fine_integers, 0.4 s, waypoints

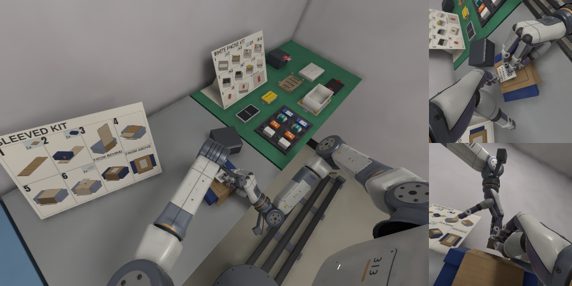R 463 -185 105, 96 15 -24, 26 -15 96, 0, tips 15 36 124, 21 48 125, 4 50 125, -13 47 122, -27 49 109. L 516 -129 123, 14 32 -94, -12 95 30, 96, tips 15 12 123, 21 -104 125, 4 -107 125, -12 -107 122, -28 -103 103. Base. Camera 358 177 789, 28 -53 -80, -77 -62 15
46262,-18507,10537,14562,14144,13045,0,1523,3602,12365,2072,4820,12484,361,5035,12469,-1265,4706,12173,-2736,4922,10943,51615,-12946,12271,-1443,29433,4685,9600,1483,1205,12299,2083,-10446,12464,393,-10710,12474,-1248,-10703,12171,-2778,-10327,10284,0,0,0

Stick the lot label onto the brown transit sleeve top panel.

46359,-18482,10537,14563,14148,13039,41,1538,3895,12250,2099,4588,12381,377,4967,12399,-1265,4699,12174,-2739,4972,10949,51605,-12951,12259,-1443,29433,4684,9600,1473,1150,12299,2085,-10567,12430,386,-10689,12477,-1253,-10694,12191,-2817,-10486,10256,3,15,-2
